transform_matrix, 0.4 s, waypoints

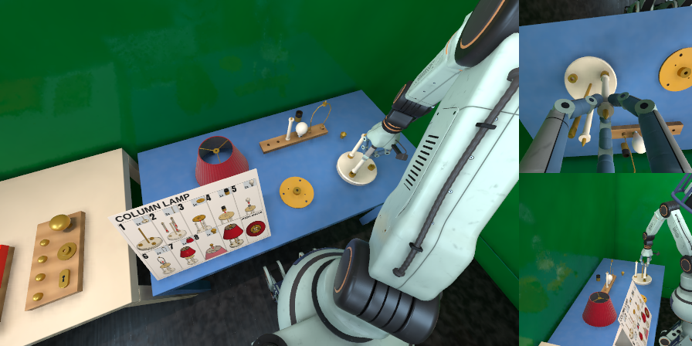R 311 -318 178, 0 0 -100, 54 84 1, 10, tips 0 -13 146, 11 6 146, -11 6 146. Base. Head -18 61. Camera 35 189 793, 46 -15 -87, -31 -95 0
matrix: -0.840 0.543 0.003 0.311 0.543 0.840 0.004 -0.318 0.000 0.005 -1.000 0.178; gripper: 0.010; thumb: 0.000 -0.013 0.146; index: 0.011 0.006 0.146; middle: -0.011 0.006 0.146
base: 0.000 0.000 0.000
head: -0.319 1.059

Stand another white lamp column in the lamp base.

matrix: -0.839 0.544 0.003 0.311 0.544 0.839 0.001 -0.317 -0.002 0.002 -1.000 0.176; gripper: 0.000; thumb: 0.000 -0.002 0.141; index: -0.002 -0.001 0.139; middle: 0.002 -0.002 0.138
head: -0.316 1.059
